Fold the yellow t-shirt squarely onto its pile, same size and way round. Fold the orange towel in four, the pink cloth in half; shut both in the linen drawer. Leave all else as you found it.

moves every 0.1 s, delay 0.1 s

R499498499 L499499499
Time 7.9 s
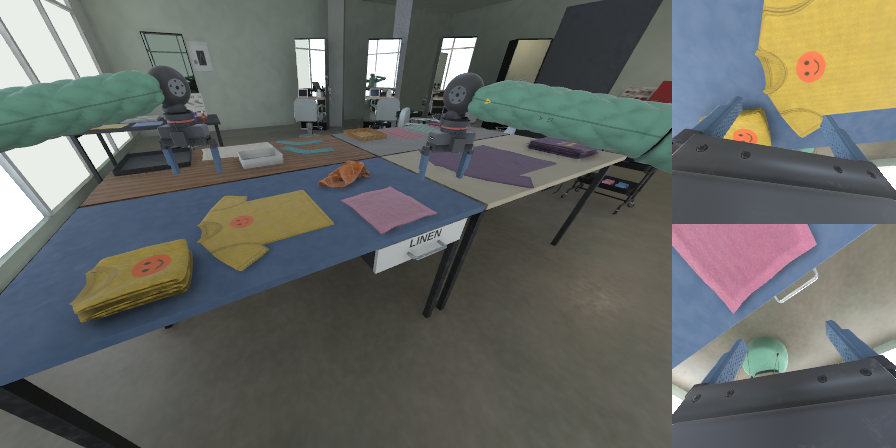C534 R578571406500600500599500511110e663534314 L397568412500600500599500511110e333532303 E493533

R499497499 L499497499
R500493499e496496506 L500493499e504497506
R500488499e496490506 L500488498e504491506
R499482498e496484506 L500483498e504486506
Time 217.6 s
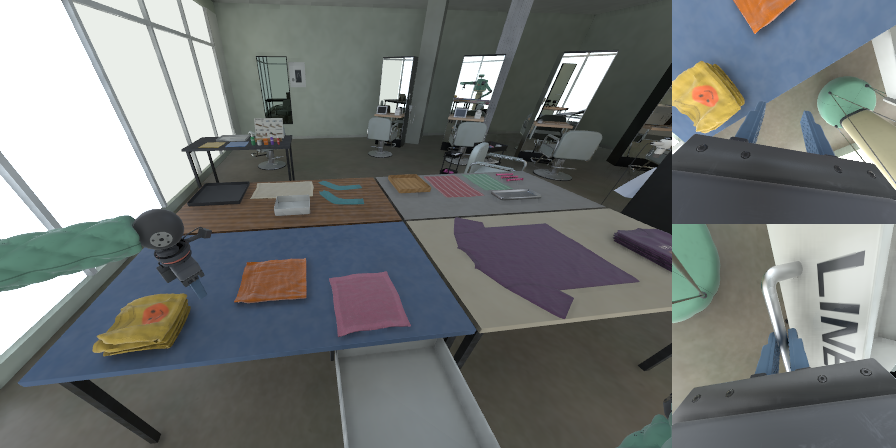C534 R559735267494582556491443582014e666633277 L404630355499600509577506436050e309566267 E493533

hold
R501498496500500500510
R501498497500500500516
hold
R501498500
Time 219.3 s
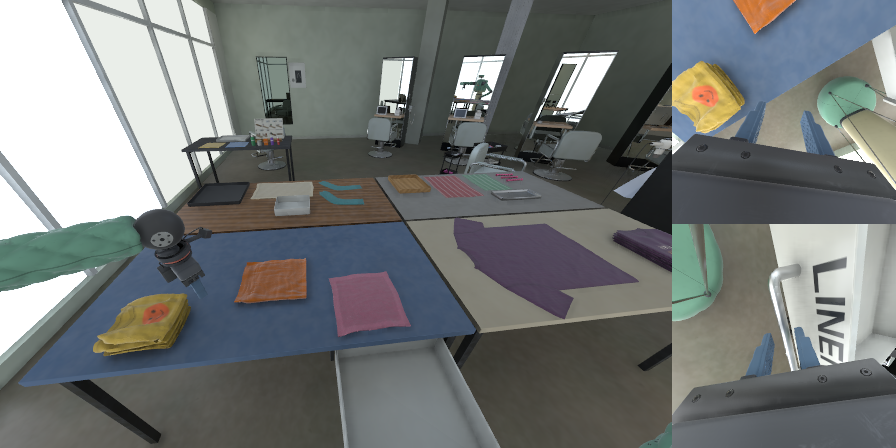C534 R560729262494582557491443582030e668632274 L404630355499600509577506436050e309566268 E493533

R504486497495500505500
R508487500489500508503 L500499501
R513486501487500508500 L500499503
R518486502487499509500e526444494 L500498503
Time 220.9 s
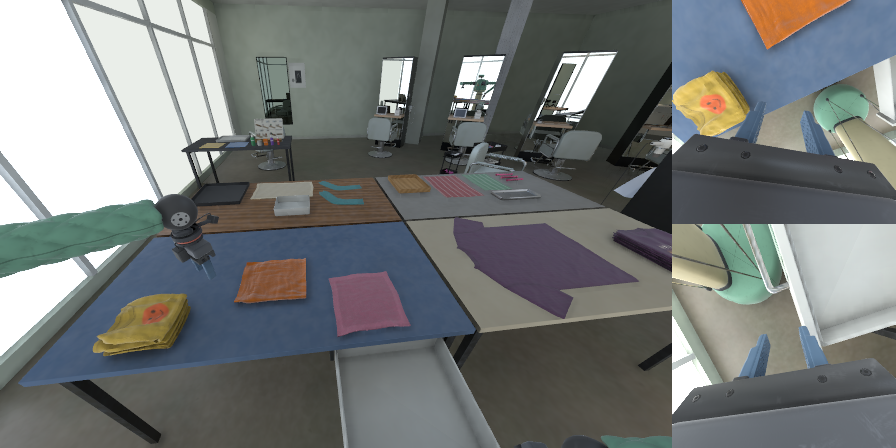C534 R600705272474597499503502600042e692558243 L402630373499600505583503445050e313565279 E493533

R500493539497505495500 L498504528498493499500
R497494545497505495503 L499506530498493500500
R496494548497505495500 L499508530498493500500
R495493548497505496500 L500508529499493500500
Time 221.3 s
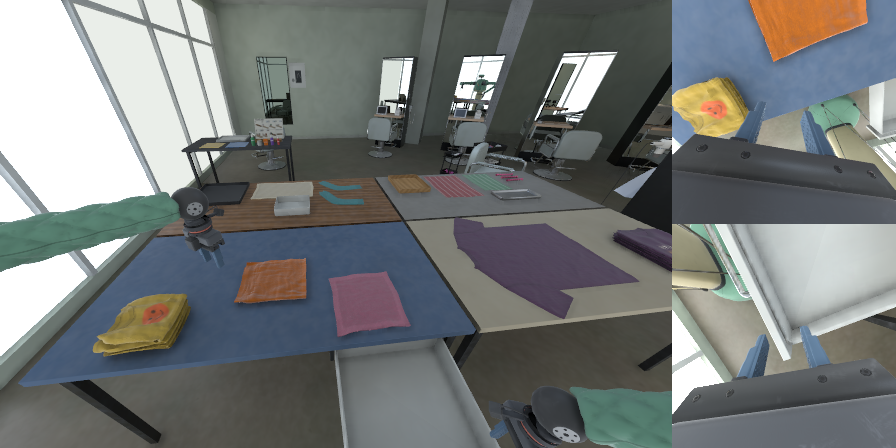C534 R601703290481598495511508599045e692562246 L401633386500600501589501454050e318566289 E493533

R492492544498506496500 L500507527500493500500
R487490541499508496500 L500507526500493500500
R481488538500510496500 L500507525500494500500e516503524
R475488535501510497503 L500508525501494500500e516504523
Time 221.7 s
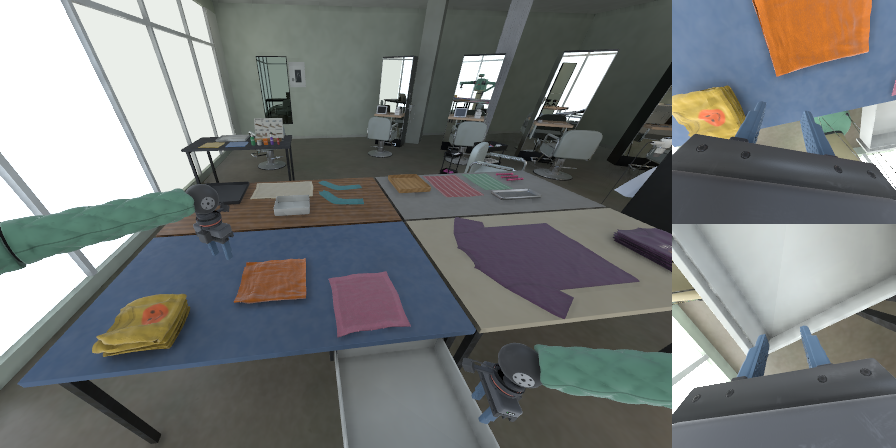C534 R597700308486599493522510597045e691571255 L402637398500600499593500464050e324568298 E493533

R469487534500510497500 L500509525501494500500e516506522
R465486533500510497504 L501510524501494500500e516506521
R463486532500510497500 L501509524501494500500
R462486531500510497500 L502509523500494500500
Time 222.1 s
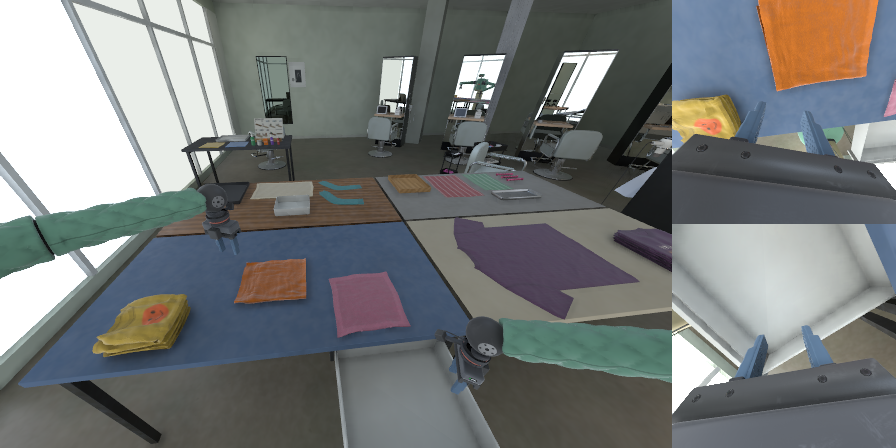C534 R584695324489599495537509592049e687581267 L403642410500600500596500472050e329570305 E493533

R464487528500510497500 L503509521500494500500
R464487527501510497500 L503508521501494500500
R464487525501510498503e477522542 L503509521501495500500
R463487523501511498500 L502509521500495500503e520506521
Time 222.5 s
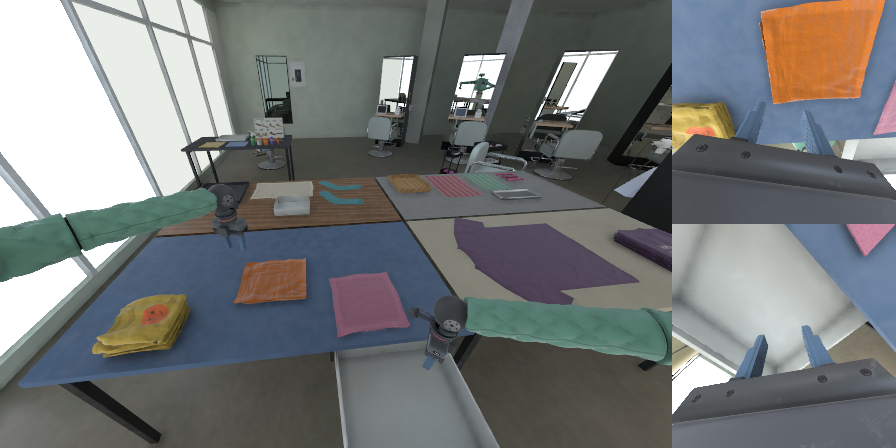C534 R568690336493600496551507585052e680593283 L404647420500600500598500481050e336573312 E493533

R462486522501511498500 L503509520500495500500
R460485522501511498500 L504508521501495500500
R460487520501511498500 L504510520501496500500
R459487518501511499500 L504510520501496500500
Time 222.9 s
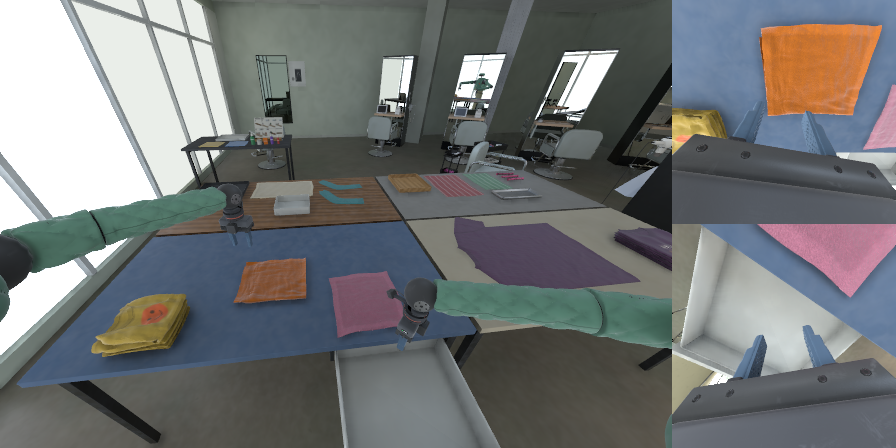C534 R552683347496600498565504576052e670600299 L407651429500600500599500488053e343574319 E493533

R458488518501511499500 L505509519501495500500
R457488518501511498503 L506509518500495500500
R458490518501511498500e460515538 L505510515500495500500
R456492519501512498500 L506510514501495500503
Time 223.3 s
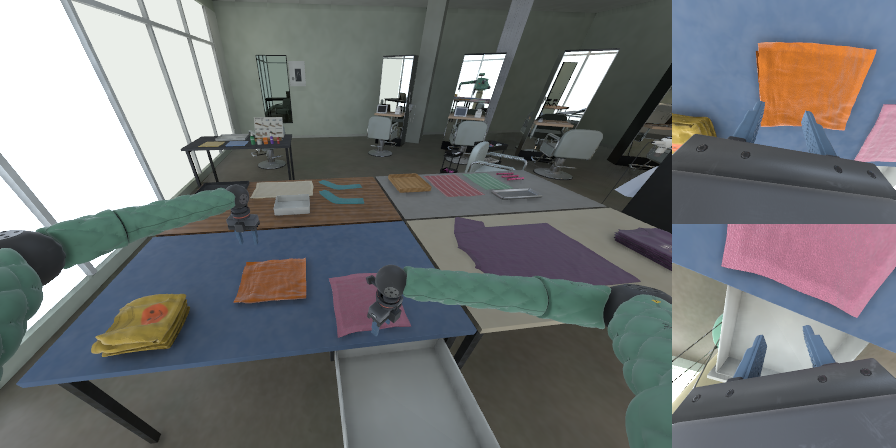C534 R534679355498600499577502564054e656608315 L409656438500600499600500495053e351577325 E493533

R457494519501511499500 L505510512501496500500
R459497518501510499500 L506509510500496500500
R458497520501509499500 L506509510500497500500e523508515
R457498521500508500500 L507509509500498500500e524508516
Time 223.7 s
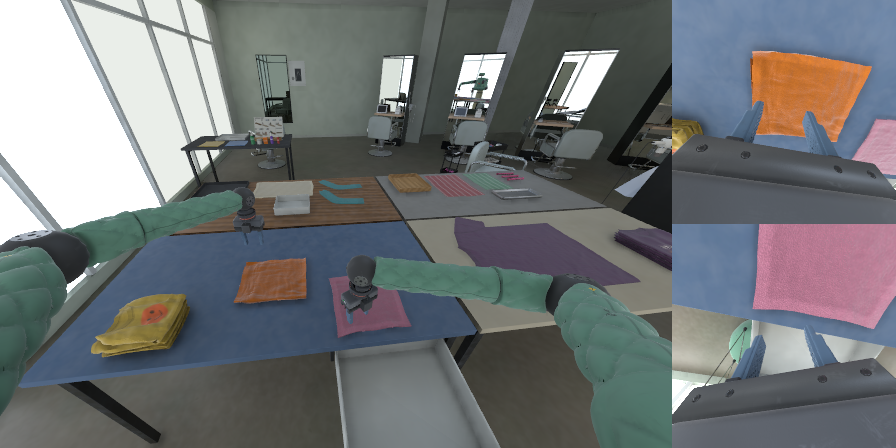C534 R515677364500600500587500550055e639615329 L412661443500600500600500502056e357581329 E493533

R457499521500507500500 L506509508e522510513
R455499522501507500500 L508510508501499500500e523511514
R456499522501507501500 L507510508501498500500
R454499522501508501500e451507521 L508509507
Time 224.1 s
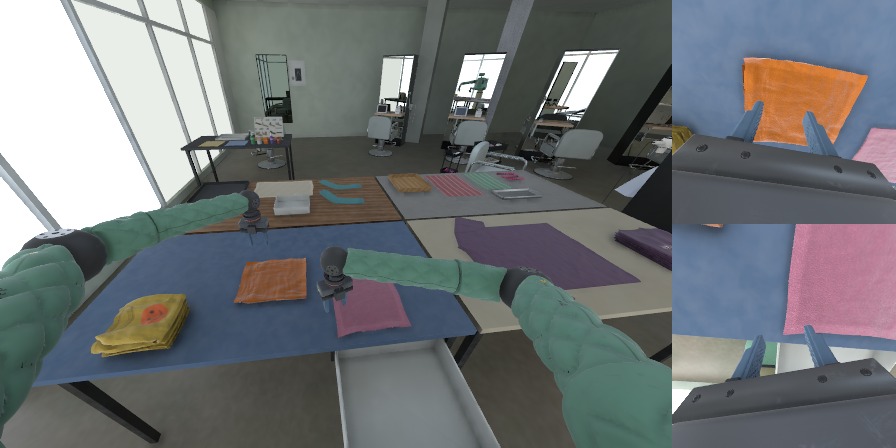C534 R499677373501600500591499541055e620619340 L415665447500600500600500504056e363582332 E493533

R455499521500508500500 L508510506500498500500
R456499521500507500500 L507510507
R456500521501507501500 L508509506500499501500
R459500520501508501500 L508509505501499501500
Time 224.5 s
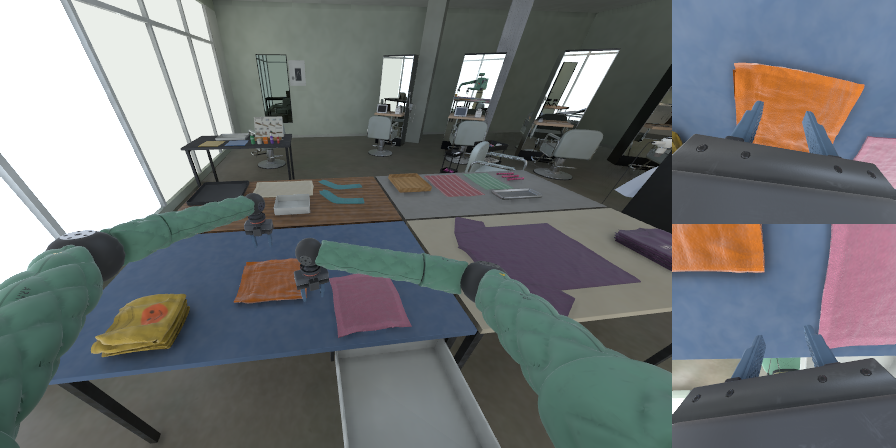C534 R479677383500600500595500530055e600622348 L418671450501600500600499507056e369585335 E493533

R459500519501508500500 L508510504501498500500
R461500517501507500500e453500510 L508510503500498500500
R463501516500507500500e455499508 L508510502
R467501515500507501500e458501505 L506510502500499500500
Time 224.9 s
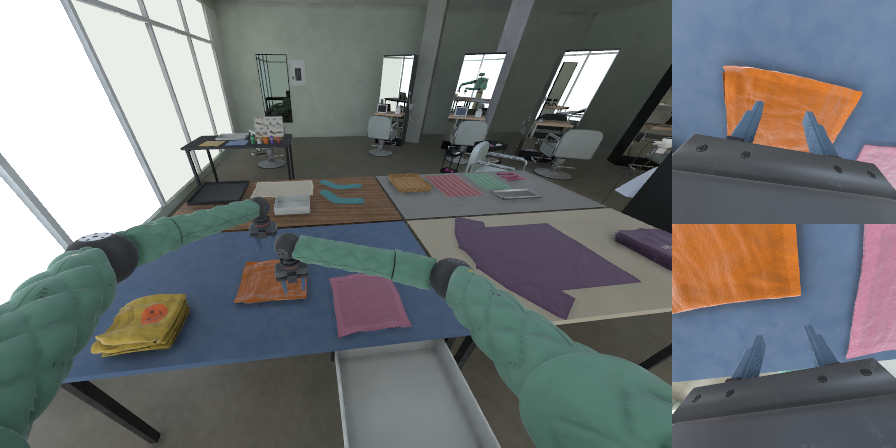C534 R459678393500600500598500518055e581623353 L422676453500600500600500509056e374588337 E493533

R469501513501505501500 L507511501
R471503512501504500500 L507511500501499500500
R473507511 L506512499
R474510510 L505512499
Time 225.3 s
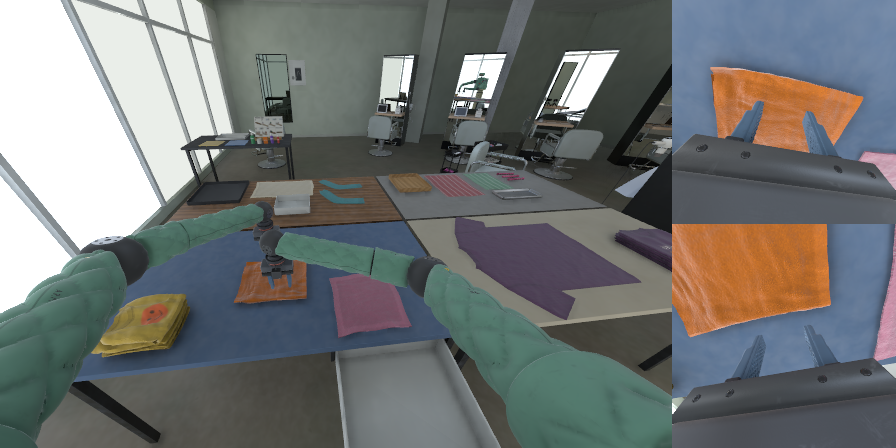C534 R445681400501600500599499510055e566623354 L424682453500600500599500510056e377592338 E493533

R476513509 L506512499
R478515508 L506511499
R484512506 L505510499
R489509503 L503507499
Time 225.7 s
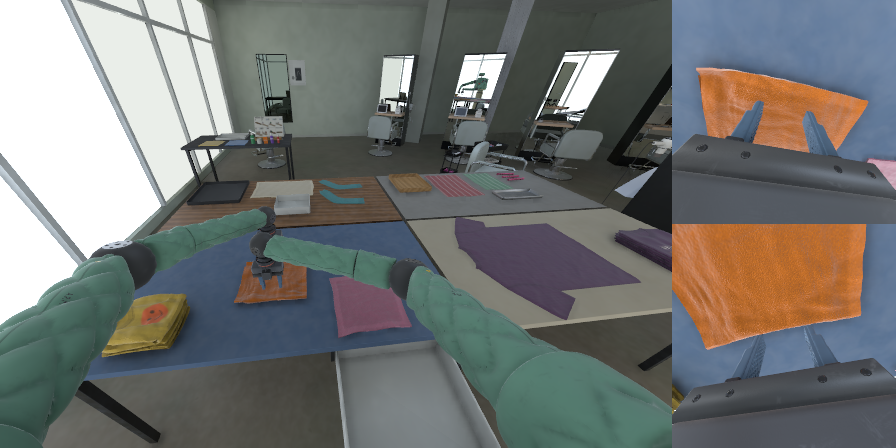C534 R435687404501600500599499510055e553624354 L426688453500600500599500510056e380595339 E493533

R496504501 L502502499
hold
hold
hold
R500498499
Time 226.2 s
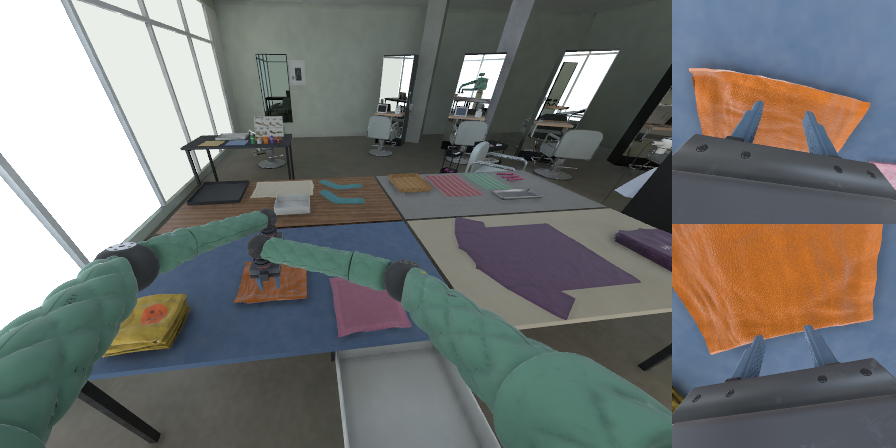C534 R433689405500600500599500510055e549625353 L427690453500600500599500510056e381597339 E493533

hold
hold
R501497499 L500497498
hold
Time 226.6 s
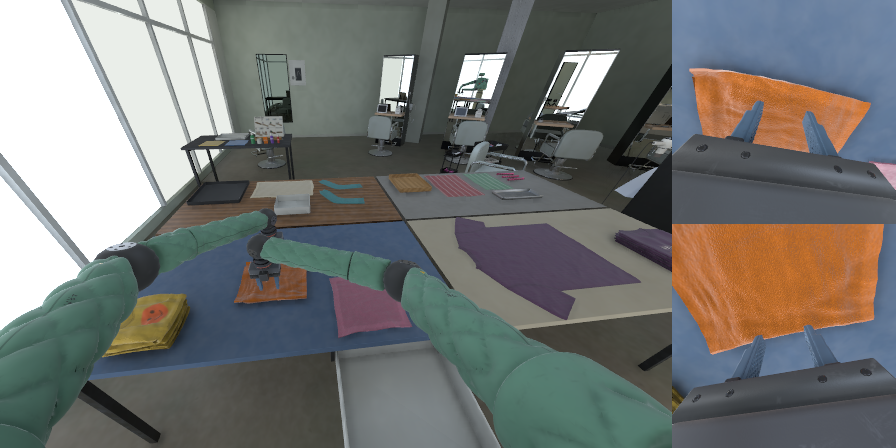C534 R433689405500600500599500510055e549625353 L427690453500600500599500510056e382597339 E493533

hold
hold
R501501499 L501501499e519505509
R501505499 L502504498
R501509499e491502498 L502507498
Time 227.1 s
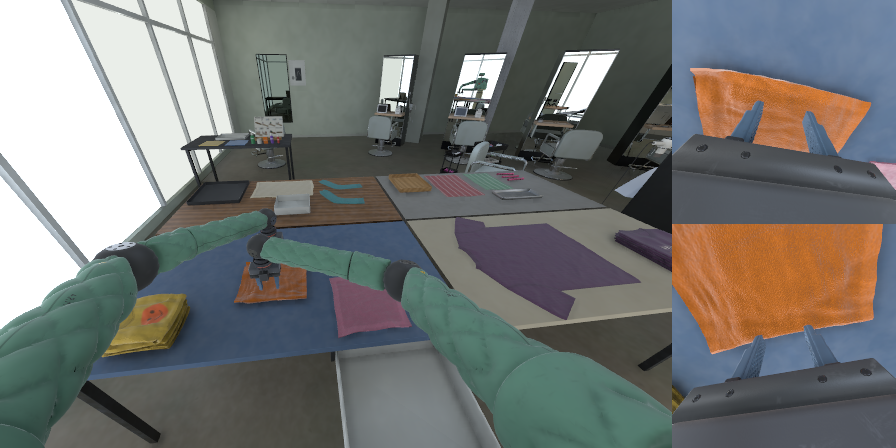C534 R433689405500600500599500510055e549625353 L427690453500600500599500510056e382596339 E493533

R501511499500500501500e491503498 L501511498
R501512499 L502511498500500501500
R502513499 L502511498
R501512499 L503510498
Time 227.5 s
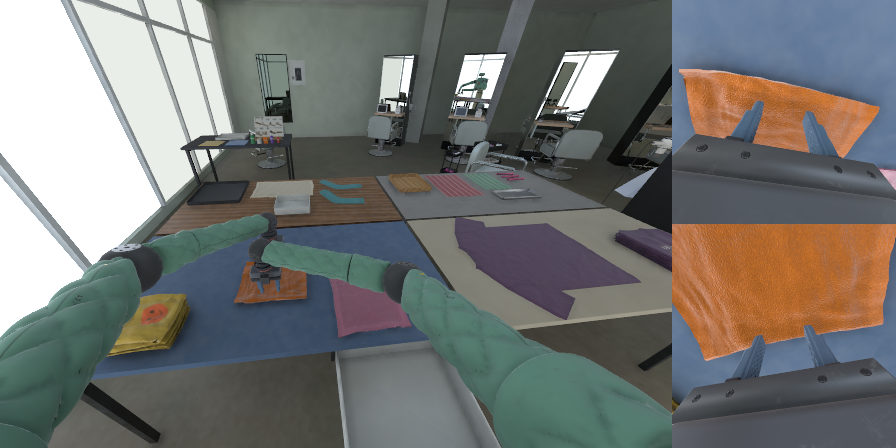C534 R433694405500600500599500510055e548627353 L427695453500600500599500510056e383598339 E493533

R501512499 L502510497
R501509499 L502508497
R501506499 L501506498
R501502499
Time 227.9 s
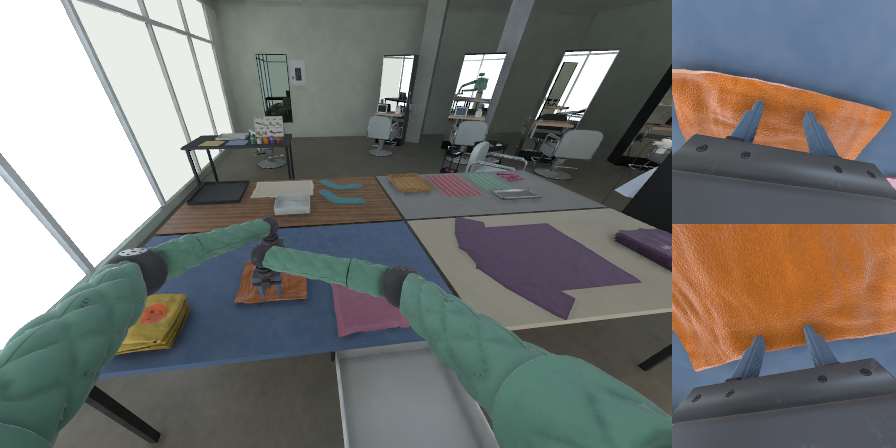C534 R433700405500600500599500510055e547629351 L427701452500600500599500510056e385601339 E493533

hold
hold
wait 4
R502498499
hold
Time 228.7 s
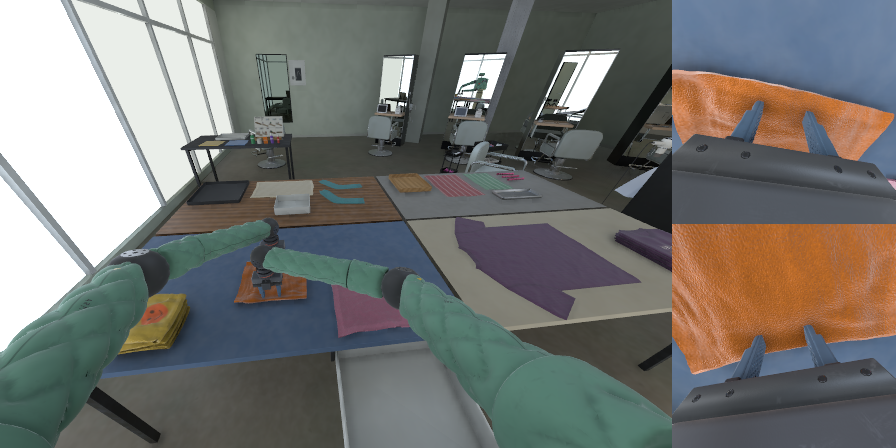C534 R433701405500600500599500510055e547630351 L427701453500600500599500510056e385602339 E493533

hold
hold
R501499499 L501499498
R501500499 L501500498
R501501499 L501501499
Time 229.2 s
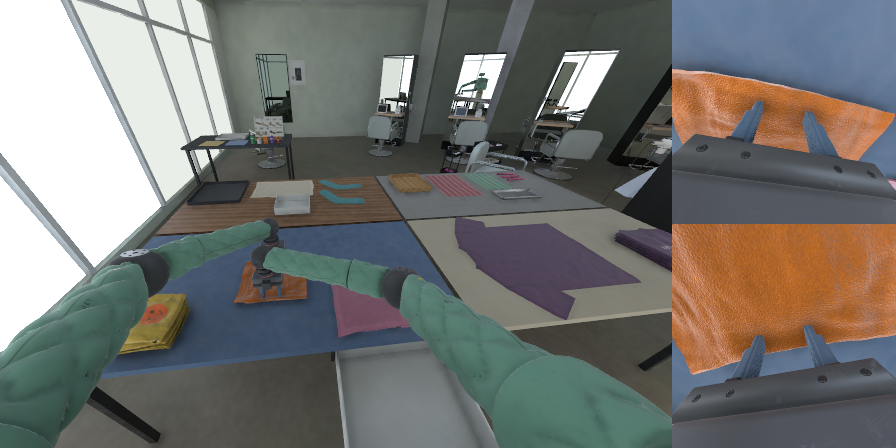C534 R433702405500600500599500510055e547630351 L427702452500600500599500510056e385602339 E493533

R501502499 L501501499
R501502499 L501502499499500500497
R501502499 L501502499
R501501499500500500494 L502502499500500500496
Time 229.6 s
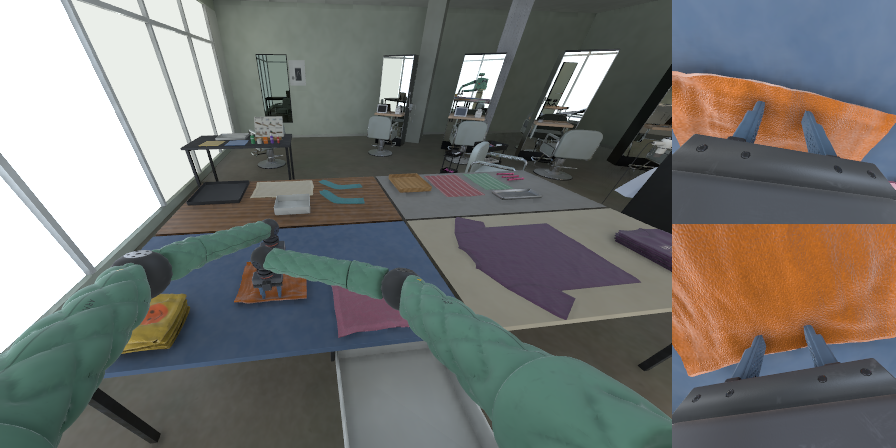C534 R433703405500600500599500510055e547630351 L427703453500600499599500510053e386603339 E493533

R502501499
R502502499500500500490 L502501498500500500494
L503502498
R503501499500500500492 L503502498500500501494
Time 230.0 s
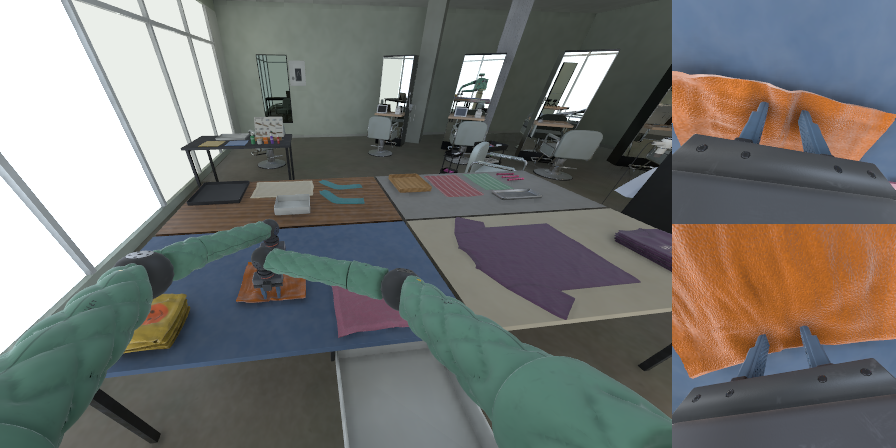C534 R433703405500600500599500510045e547630351 L427703453500600500599500511044e387603340 E493533

L504501498
R503501499500500500495 L503502499500500500494
R503502499 L503502499
R503502499500500500494 L503501498500500500494
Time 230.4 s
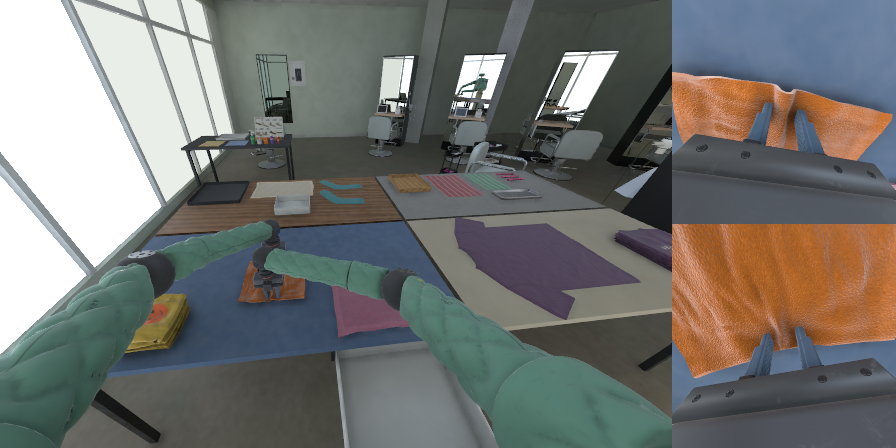C534 R434703406500600500599500510032e547630351 L428703453500600500599500511032e388604340 E493533

hold
R503501499500500500494 L503502498500500500494
R504502499
R503502499500500500494 L503502498500501500494
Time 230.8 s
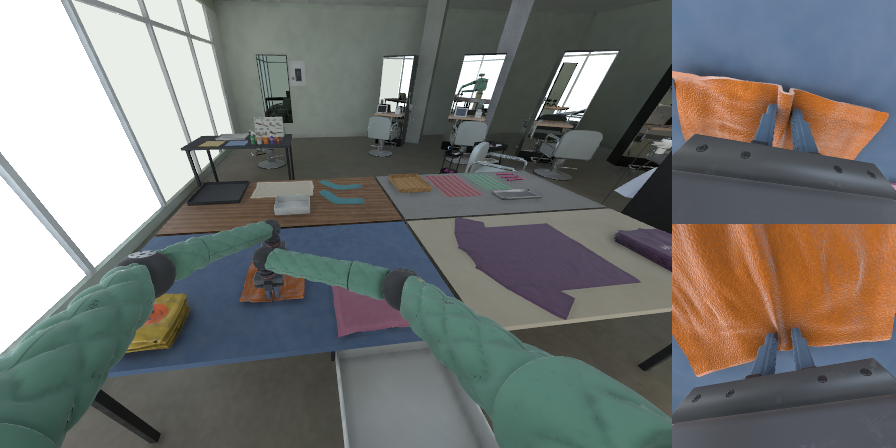C534 R434703406500600500599500510022e548631351 L429703453500600500599500511022e388604340 E493533

R503501499 L504502498
R503502499500499500493 L504502498500500500492
R503502499
R503502499500500500495 L503502498500500500493
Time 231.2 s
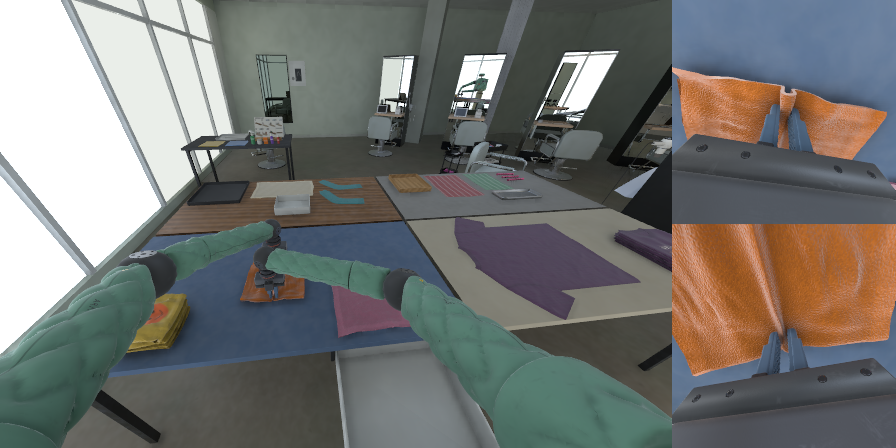C534 R435703406500600500599500511012e548631351 L429703454500600500599500511013e388604341 E493533

R504502499
L503502499500500500494
L504502499500500500494
R503502498 L503502498500500500494
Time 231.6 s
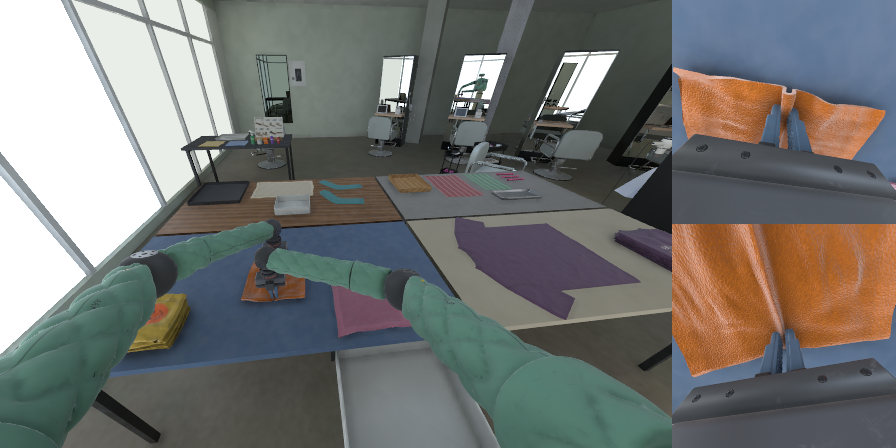C534 R435703406499600500599501511007e549631351 L430703454500600499599500511011e389604341 E493533

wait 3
L502501498
hold
L501502498
L501502498
hold
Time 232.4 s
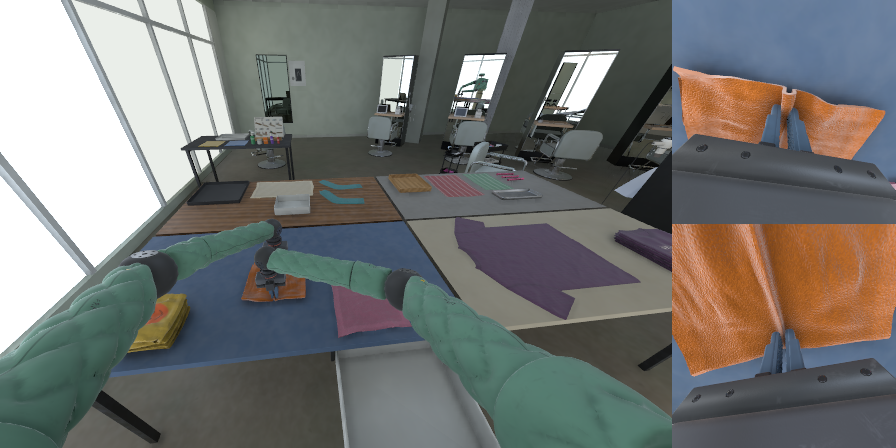C534 R436703406499600500599501511007e549631351 L430703454500600499599500511011e389604341 E493533

hold
R502499499 L501498498
R502495499 L502494498
R502489498 L502489498
R502484498 L502484498
R502481498 L502481498
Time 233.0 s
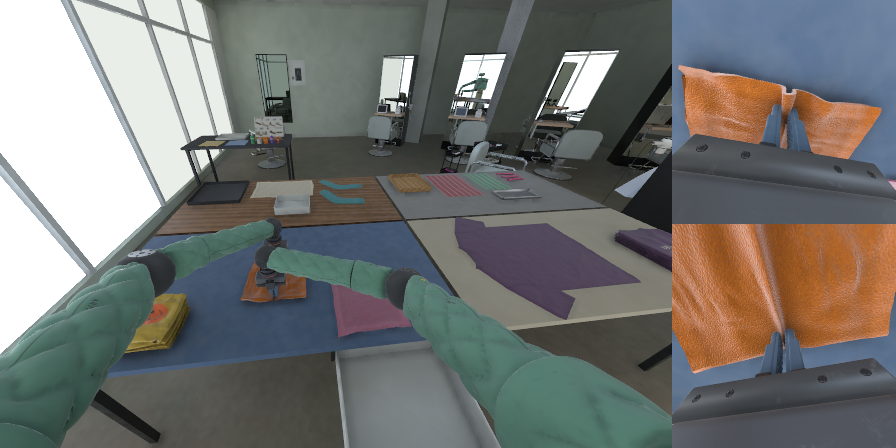C534 R436701405500600500599500511006e550630351 L431701453500600499599500511010e388603340 E493533

R502481498 L503480498501501500500
R501481499 L502481499
R501482499499500499500 L502482499
R502482499 L502482499e511497505
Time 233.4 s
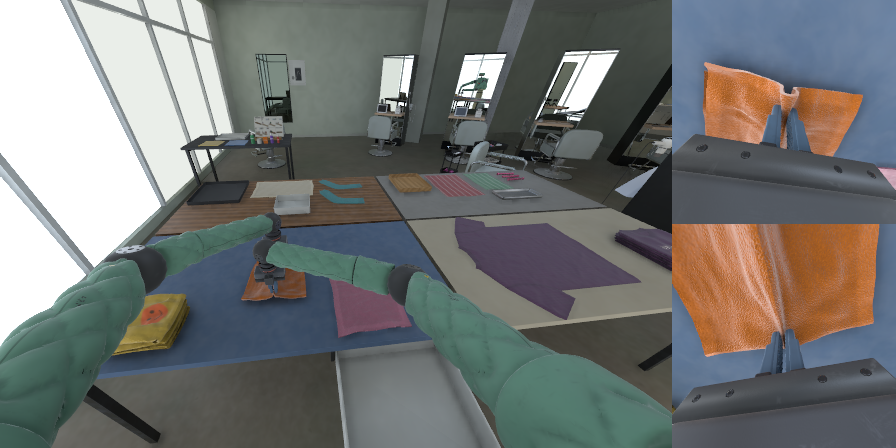C534 R436694405500600500599500511006e552628352 L431694453500600500599500510009e384599339 E493533

R502483499 L502482499e511495506
R502486499 L502485499
R501489499 L502489499
R501493499 L501493498
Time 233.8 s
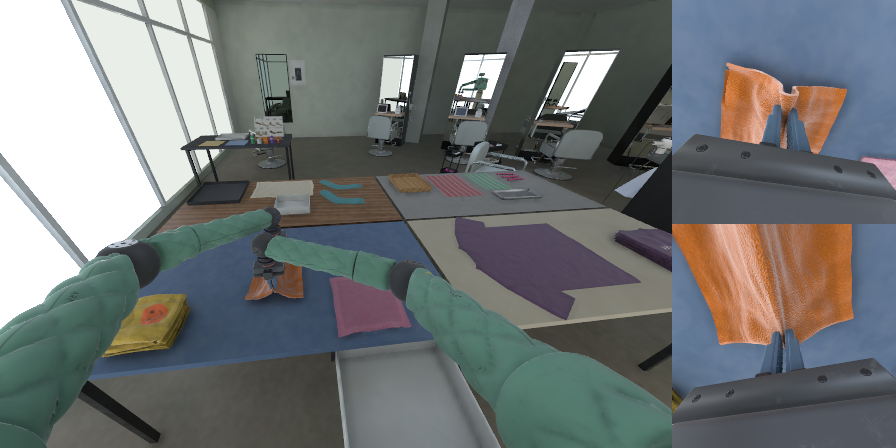C534 R437688405501600499599499511006e552625353 L431687453500600500599500510009e382595340 E493533

L501496499
L501498499
hold
hold
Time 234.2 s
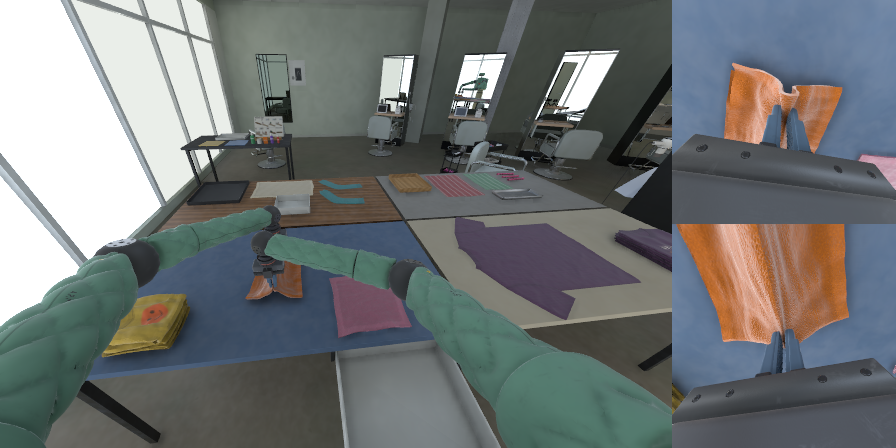C534 R437686405501600499599499511006e552625354 L432686453500600500599500510009e382595340 E493533

hold
R501495499e493495501 L501495499e515503505
R501488499e493488501 L501488499e515497505
R501480499e493483499 L501480499e515490505
R501475498e492480499 L501474498e514485505
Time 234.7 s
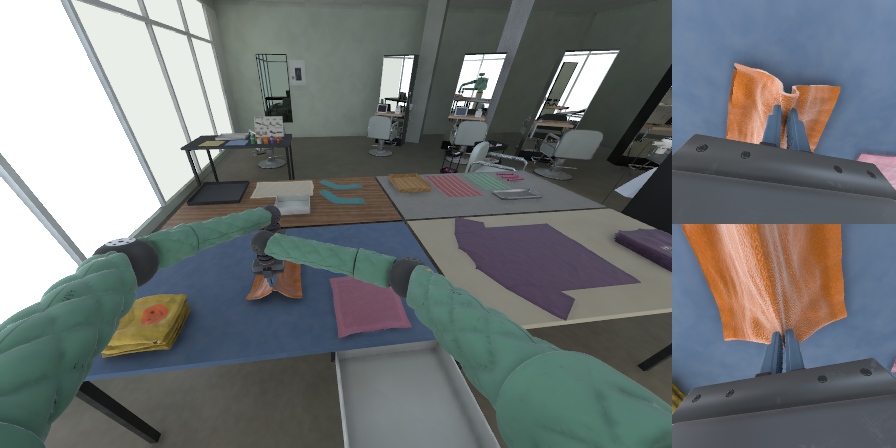C535 R437686405501600499599499511006e553624354 L432686452500600500599500510009e382594339 E493533

R501474498e492479499 L501472498e514485505
R501475499e492479499 L501474499e515486506
R501479499e492481499 L501479499e517487506
R501480499e492481499 L501480500e517487506
